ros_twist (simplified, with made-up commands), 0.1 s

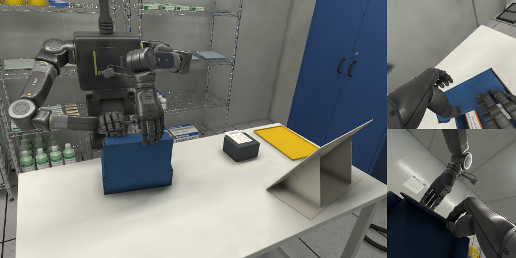R 575 -45 220, 97 2 -22, 22 0 98, 0, tips 15 41 124, 20 53 125, 6 54 125, -13 53 122, -27 50 109. L 622 15 244, -20 0 -98, -98 -1 20, 64, tips 15 -8 125, 21 -87 125, 4 -86 125, -13 -87 121, -27 -89 109. Base. Camera 1394 -168 658, -81 37 -45, 39 92 6

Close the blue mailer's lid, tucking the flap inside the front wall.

right_twist: {linear: {x: 0.000, y: 0.000, z: 0.000}, angular: {x: 0.00, y: 0.00, z: 0.00}}
right_gripper: {position: 0.000}
right_thumb: {thumb_x: 0.000, thumb_y: 0.000, thumb_z: 0.000}
right_index: {index_x: 0.000, index_y: 0.000, index_z: 0.000}
right_middle: {middle_x: 0.000, middle_y: 0.000, middle_z: 0.000}
right_ring: {ring_x: 0.000, ring_y: 0.000, ring_z: 0.000}
right_little: {little_x: 0.000, little_y: 0.000, little_z: 0.000}
left_twist: {linear: {x: 0.038, y: -0.017, z: -0.074}, angular: {x: 0.00, y: 0.01, z: -0.44}}
left_gripper: {position: 0.064}
left_thumb: {thumb_x: 0.000, thumb_y: 0.000, thumb_z: 0.000}
left_index: {index_x: 0.000, index_y: 0.000, index_z: 0.000}
left_middle: {middle_x: 0.000, middle_y: 0.000, middle_z: 0.000}
left_ring: {ring_x: 0.000, ring_y: 0.000, ring_z: 0.000}
left_little: {little_x: 0.000, little_y: 0.000, little_z: 0.000}
cmd_vel: {linear: {x: 0.000, y: 0.000}, angular: {z: 0.00}}
